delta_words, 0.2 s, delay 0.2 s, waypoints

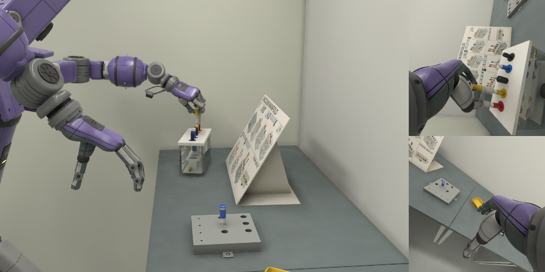R -191 298 779, 0 100 0, 100 0 6, 96, tips 15 -12 123, 21 106 124, 4 106 125, -13 107 122. L -22 339 1595, 51 82 25, -67 19 71, 7, tips 18 -31 107, 18 -61 108, 6 -45 66, -10 -41 60. Base. Camera 537, 0 26 97, 100 2 0

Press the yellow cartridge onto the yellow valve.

R right 2 away 2 tipaway 0 L left 1 down 22 away 2 tipleft 1 close 1t500499499m500502502r500500500 B500500500
